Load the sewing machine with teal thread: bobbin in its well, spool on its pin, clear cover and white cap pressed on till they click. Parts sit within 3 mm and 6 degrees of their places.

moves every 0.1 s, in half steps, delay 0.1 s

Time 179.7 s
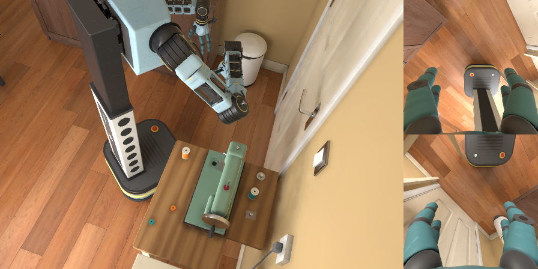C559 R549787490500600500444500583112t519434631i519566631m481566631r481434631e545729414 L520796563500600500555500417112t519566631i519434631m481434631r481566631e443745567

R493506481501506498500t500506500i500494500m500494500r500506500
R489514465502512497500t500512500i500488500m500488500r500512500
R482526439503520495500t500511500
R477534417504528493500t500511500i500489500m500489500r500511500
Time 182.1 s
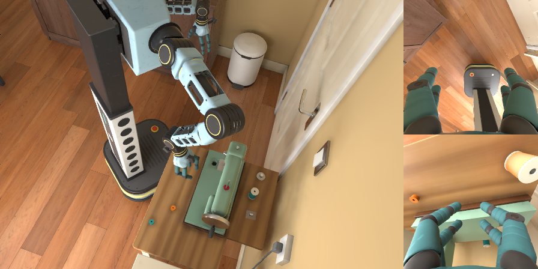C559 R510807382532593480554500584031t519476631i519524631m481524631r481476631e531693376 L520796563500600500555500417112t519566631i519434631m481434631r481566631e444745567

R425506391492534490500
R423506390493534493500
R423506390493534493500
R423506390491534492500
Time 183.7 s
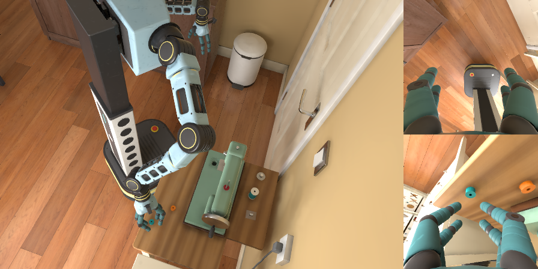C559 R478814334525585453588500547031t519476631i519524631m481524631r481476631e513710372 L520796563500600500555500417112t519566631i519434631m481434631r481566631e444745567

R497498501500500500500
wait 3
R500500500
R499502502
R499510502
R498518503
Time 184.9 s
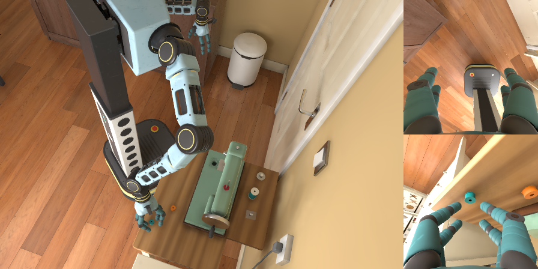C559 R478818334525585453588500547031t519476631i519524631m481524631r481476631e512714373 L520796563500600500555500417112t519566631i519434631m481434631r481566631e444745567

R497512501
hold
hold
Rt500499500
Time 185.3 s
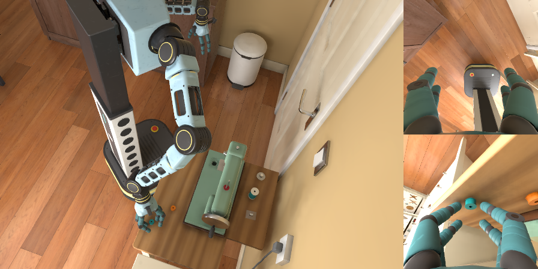C559 R478820334525585453588500547031t518476631i519524631m481524631r481476631e511715374 L520796563500600500555500417112t519566631i519434631m481434631r481566631e444745567

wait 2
R499500502t500505500i500496500m500496500r500504500
hold
Rt500505500i500496500m500496500r500504500
Rt500505500i500496500m500496500r500504500
Ri500496500m500496500r500504500
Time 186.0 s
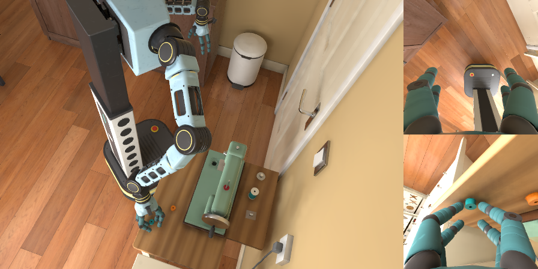C559 R478820334525585453588500547022t518481631i519520631m481520631r481480631e511715374 L520796563500600500555500417112t519566631i519434631m481434631r481566631e444745567

Ri500496500m500496500r500504500
hold
Rt500506498i500493498m500494498r500506498
Rm500494498r500506498
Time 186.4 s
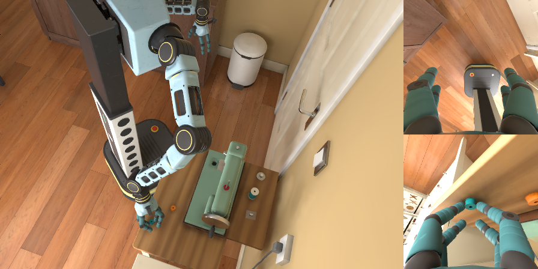C559 R478820334525585453588500547017t518484631i519517631m481515630r481485630e511715374 L520796563500600500555500417112t519566631i519434631m481434631r481566631e444745567

hold
Rt500503499i500496499m500499500r500501500
hold
Rm500501501
Rr500499500
R499492502
R499476502
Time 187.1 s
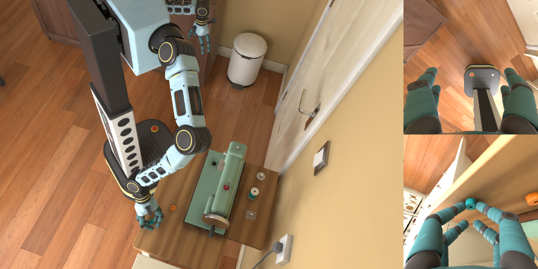C559 R478820334525585453588500547016t518485631i519517631m481512630r481488629e511715374 L520796563500600500555500417112t519566631i519434631m481434631r481566631e444745567

R511458512500496500500
R531450534500486500500
R555450559500478500500
R573456579500472500500i500494498
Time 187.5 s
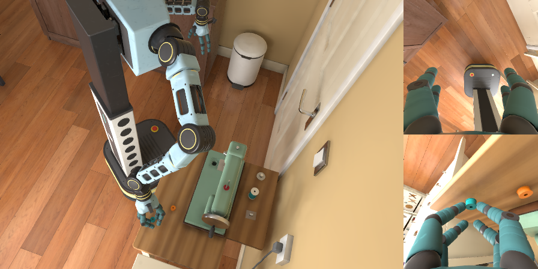C559 R481814338527585454586500551016t518485631i519517631m481512630r481487629e517708373 L520796563500600500555500417112t519566631i519434631m481434631r481566631e444745567

R586460592500468500500t500504499m500499499r500501500
R593466596501466498500t500505499i500492498m500498499r500502500
R595470600501464498500i500492497m500497499r500503499
R595472600501464498500i500491497m500497499r500503499
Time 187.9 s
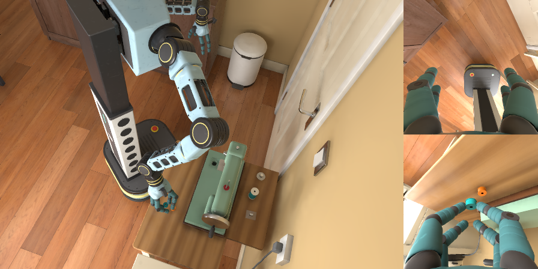C559 R496807353534585460576501565016t518485631i519517631m481511629r481489629e526700374 L520796563500600500555500417112t519566631i519434631m481434631r481566631e444745567

R594474602501466498500
R595474600501466498500i500493498m500500499r500501500
R595476600501466498500t500504499m500501501r500499501
R595478600501464498500i500494498m500503501r500498501
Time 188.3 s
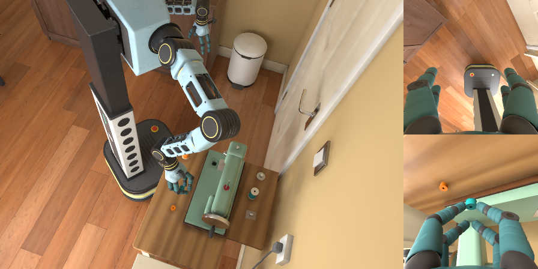C559 R512802370541585467561501579016t518485631i519517631m481509628r481491629e531692376 L520796563500600500555500417112t519566631i519434631m481434631r481566631e444745567

R597484601501464498500t500503499i500495498r500497501
R598488600501464498500m500503501
R595496593501466498500t500502499i500496499r500497501
R589504584501470498500t500503499r500499500
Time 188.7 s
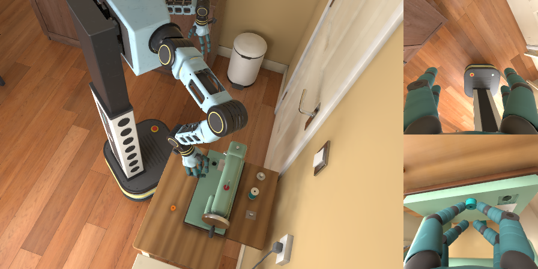C559 R529800388547585476544501590016t518485631i519517631m481512630r481488630e534687378 L520796563500600500555500417112t519566631i519434631m481434631r481566631e444745567

R573510568501476498500i500494498m500499500
R556512550501482498500m500499500r500501500
R536510532501488498500t500504499i500493498r500502500
Ri500494498r500501500
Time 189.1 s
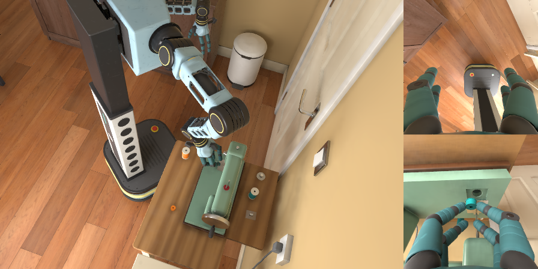C559 R541802399550585483531501595016t518485631i519517631m481512630r481488630e535689378 L520796563500600500555500417112t519566631i519434631m481434631r481566631e444745567

Rt500503499
R499500502501498498500r500499500
hold
hold
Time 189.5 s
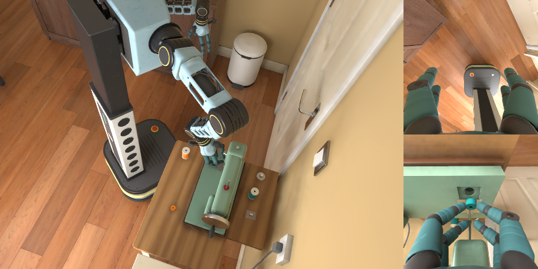C559 R543803401551585484529500596016t518485631i519517631m481512630r481488630e535689378 L520796563500600500555500417112t519566631i519434631m481434631r481566631e444745567

hold
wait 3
R497496501
hold
hold
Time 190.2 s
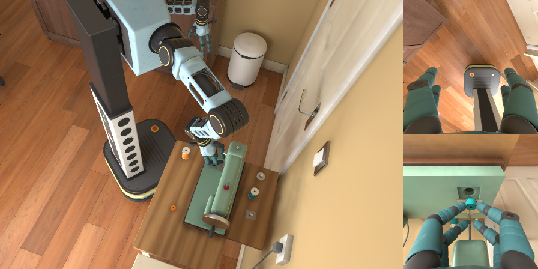C559 R543802401551585485529500596016t518485631i519517631m481512630r481488630e535689378 L520796563500600500555500417112t519566631i519434631m481434631r481566631e444745567

hold
R498510499
R498520496
R498526496
R498526496
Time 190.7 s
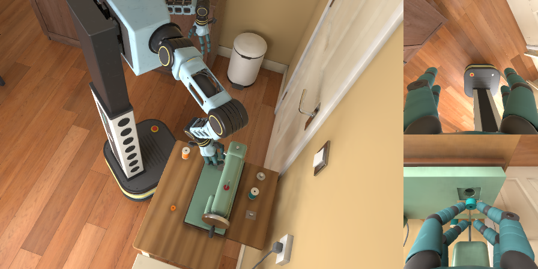C559 R543804400551585485529500596016t518485631i519517631m481512630r481488630e534691378 L520796563500600500555500417112t519566631i519434631m481434631r481566631e444745567

R497520498
R498516499
hold
hold
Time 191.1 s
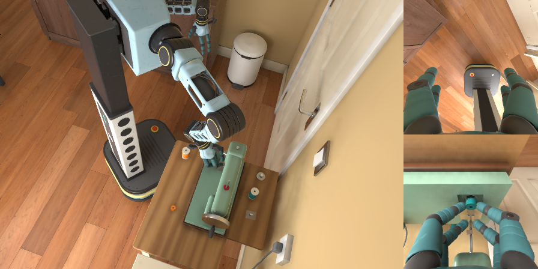C559 R543808400551585485529500596016t518485631i519517631m481512630r481488630e533694378 L520796563500600500555500417112t519566631i519434631m481434631r481566631e444745567

R497500501
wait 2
Rt500502499i500497499
Rt500501500i500501500
Rt500498500i500502500m500502500r500498500
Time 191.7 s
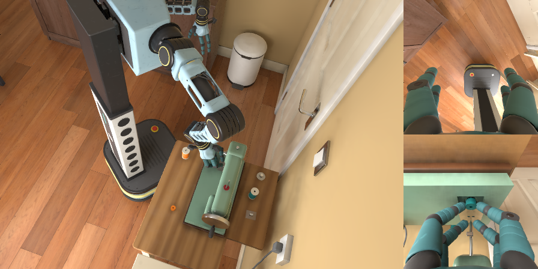C559 R543809400551585485529500596017t518484631i519517631m481512630r481488630e533694378 L520796563500600500555500417112t519566631i519434631m481434631r481566631e444745567

Rt500495500i500504500m500505500r500495500
Ri500504500m500505500r500495500
Ri500504500
Rt500496500i500505500
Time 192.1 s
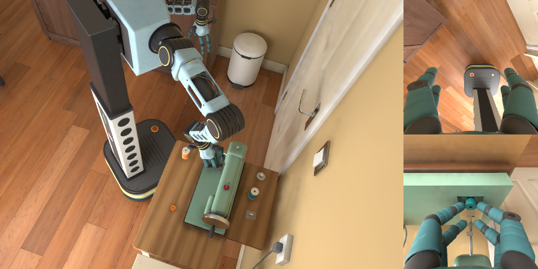C559 R543808400551585485529500596020t518482631i519519630m481516630r481484630e533694378 L520796563500600500555500417112t519566631i519434631m481434631r481566631e444745567

Rt500496501i500505501
Rt500495501i500506501
hold
Rt500495501i500506501
Rt500494502i500507502
hold
Rt500494502i500508502
R498498499t500487501i500514502m500507501r500494501
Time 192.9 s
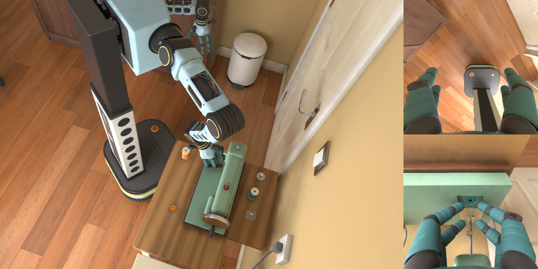C559 R543808400551585485529500596022t518481631i519520630m481517630r481482630e533694378 L520796563500600500555500417112t519566631i519434631m481434631r481566631e444745567

R494486501t501480500i500522501m500513501r500488501
R491474504500502500500t501479500i500524501r500488501
R486462519500510500500t500490500i500507500
R485458543498522499500t500503500i500496500m500504500
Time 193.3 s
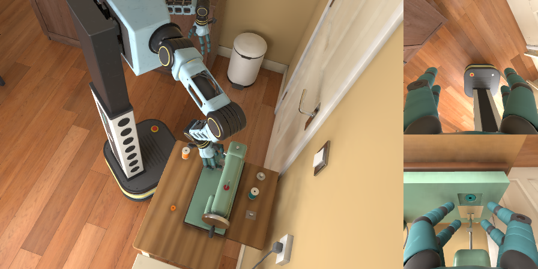C559 R542805401550585484531500595062t519461631i519539631m481529631r481471631e534691378 L520796563500600500555500417112t519566631i519434631m481434631r481566631e444745567

R504468573498540496500t500507500i500492500r500498500
R530482595498554496500t500506500
R560496597498564496500m500501500r500499500
R586502585498568499500
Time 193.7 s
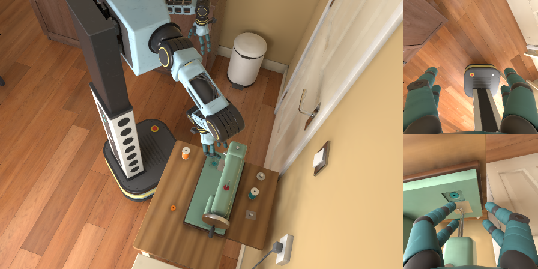C559 R546801414546584469556500583048t519468631i519532631m481530631r481469631e533701379 L520796563500600500555500417112t519566631i519434631m481434631r481566631e444745567

R606502557500568500500
R622498527500566500500e520552536
R629496494500562500500
R631494469501558498500
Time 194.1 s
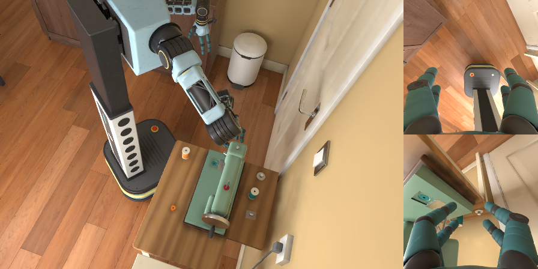C559 R565801420530583453584501555047t519469631i519532631m481531631r481469631e535712385 L520796563500600500555500417112t519566631i519434631m481434631r481566631e444745567

R623492443503556499500
R612492424503556499500
R586492401503556499500
R558494383501558498500
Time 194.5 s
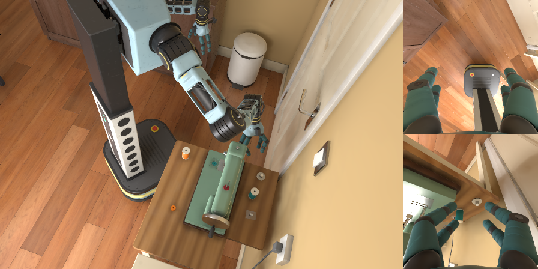C559 R585801409512584447597501523047t519469631i519532631m481531631r481469631e538713388 L520796563500600500555500417112t519566631i519434631m481434631r481566631e443745567

R524494368499560497500
R497494363498560499500
R477496367497564498500
R468498378496566500500
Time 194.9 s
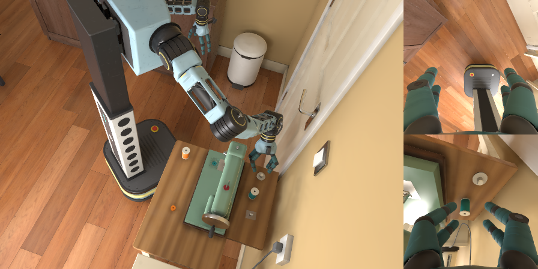C559 R587801386492584446599501487047t519469631i519532631m481531631r481469631e538709385 L520796563500600500555500417112t519566631i519434631m481434631r481566631e443745567

R466504396496562500500
R470512417494556501500
R475516442497544501500
R481514462497532501500
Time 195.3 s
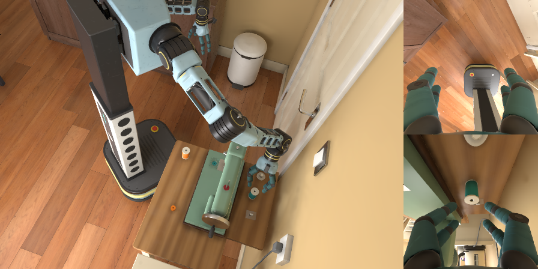C559 R582802370474582450589501454047t519469631i519532631m481531631r481469631e537710385 L520796563500600500555500417112t519566631i519434631m481434631r481566631e443745567

R487508480497518501500
hold
R497500498
hold
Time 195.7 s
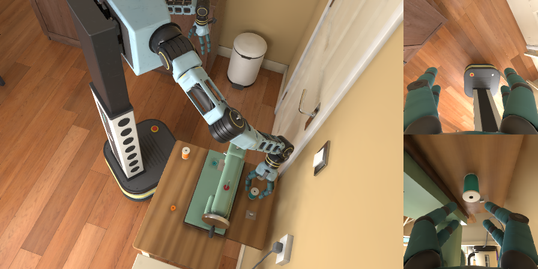C559 R581804367469582451585501447047t519469631i519532631m481531631r481469631e537712386 L520796563500600500555500417112t519566631i519434631m481434631r481566631e443745567

hold
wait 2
R497508501501500498500
R497520501
R496528500
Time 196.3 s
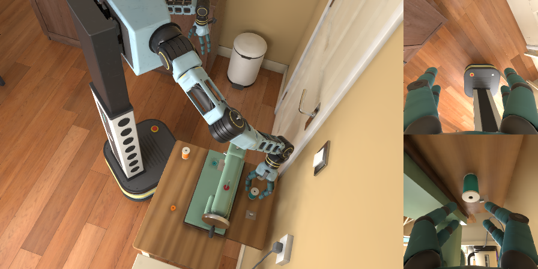C559 R581805367469582451585500447047t519469631i519532631m481531631r481469631e537713387 L520796563500600500555500417112t519566631i519434631m481434631r481566631e443745567

R496532500
R498528499
R497524501
R497514501
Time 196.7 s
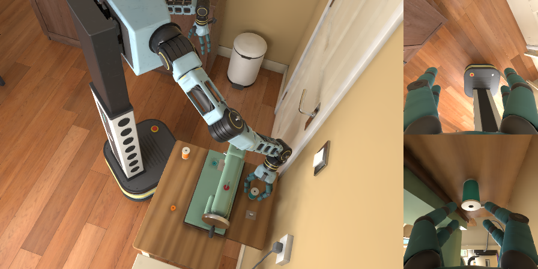C559 R581810367469582452585500447047t519469631i519532631m481531631r481469631e537718390 L520796563500600500555500417112t519566631i519434631m481434631r481566631e443745567

hold
hold
hold
Rt500506500i500494500m500494500r500506500
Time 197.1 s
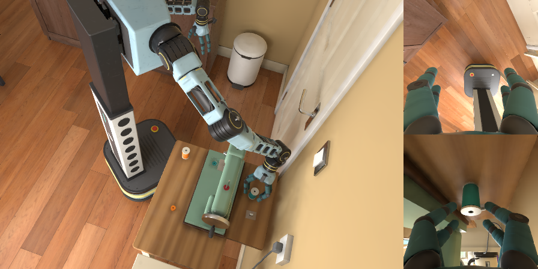C559 R580812367470582451585500447047t519469631i519532631m481531631r481469631e537718390 L520796563500600500555500417112t519566631i519434631m481434631r481566631e443745567

Rt500502500i500497500m500498500r500502500
Rt500506499i500491498m500492499r500508499
Rt500506500i500494500m500495500r500505500
Rt500505500i500495500
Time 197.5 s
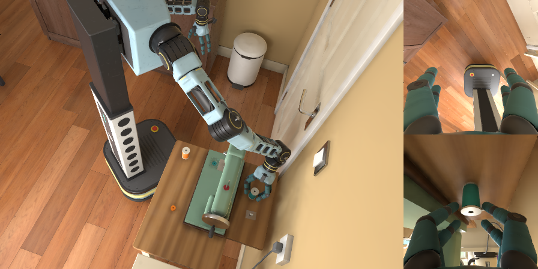C559 R580812367470582451585500447034t519475631i519525631m481525630r481475631e537718390 L520796563500600500555500417112t519566631i519434631m481434631r481566631e443745567

Rt500504500i500496500m500496500r500504500
Ri500496499m500496499r500504499
Rt500506498i500490497m500491498r500509498
R497496501t500509497i500485495m500488496r500513496
R497482501
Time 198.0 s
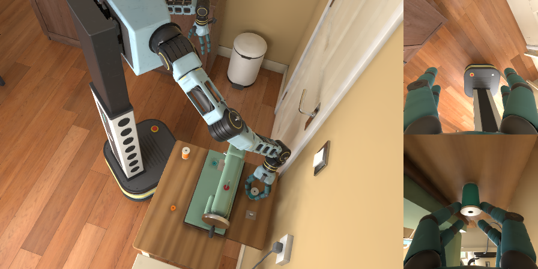C559 R580812367470582451585500447029t519478631i519523631m481518630r481482630e537718390 L520796563500600500555500417112t519566631i519434631m481434631r481566631e443745567

R497462501t500510497i500484495m500491497r500508497
R493436500m500496499r500504499
R485414502500502500500t500509498i500486496m500499500r500501500
R480390502500506500500t500508498i500487497m500502501r500498501
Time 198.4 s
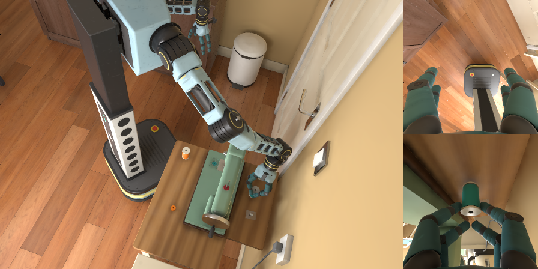C559 R580805367470582451585500447028t519478630i519522631m481508626r481492627e536710385 L520796563500600500555500417112t519566631i519434631m481434631r481566631e443745567

R478374501500510500500t500507499i500489498m500504502r500496502
R477366499502516501500t500505499i500491498m500505502r500495502
R474364500501522503500t500504499i500492498m500506502r500494502e507360497
R465366499501528503500t500503499i500494498m500506502r500494502e498366506
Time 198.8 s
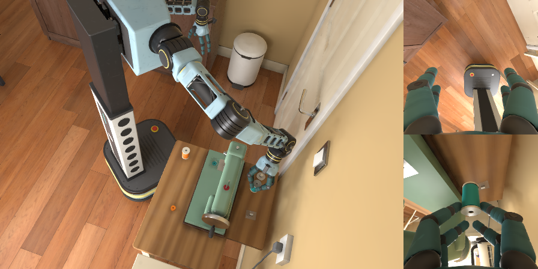C559 R577784367468582453582499443028t519478631i519523631m481512628r481488628e538685381 L520796563500600500555500417112t519566631i519434631m481434631r481566631e443745567

R454368497501534503500i500495499m500505502r500495502
R444370495501538503500m500503501r500497501
R438376494502542501500t500505499i500492498m500499500r500501500
R434384489502546501500t500506499i500490497m500497499r500503499
